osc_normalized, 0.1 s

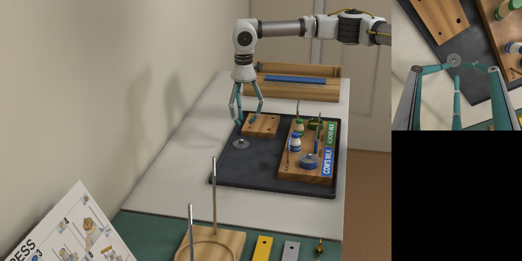R 667 -256 107, -1 1 -100, -57 82 1, 34, tips 0 -24 199, 20 12 200, -20 12 200. Base. Camera 229 1260 836, 34 -83 -44, -93 -36 -3

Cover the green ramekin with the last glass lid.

[0.004, -0.001, -0.048, 0.000, 0.000, 0.000, 0.61, 0.000, 0.000, 0.000, 0.000, 0.000, 0.000, 0.000, 0.000, 0.000, 0.000, 0.000, 0.000]
